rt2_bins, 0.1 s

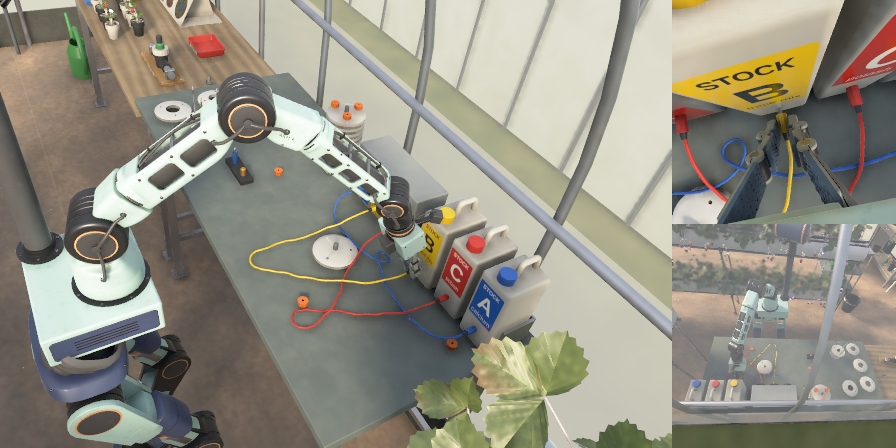R 668 -185 62, 40 0 -92, 0 -100 1, 13. Base. Camera -19 -807 1015, 43 59 -68, 86 -49 11

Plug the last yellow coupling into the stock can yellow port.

0 133 128 129 127 127 128 242 128 128 128
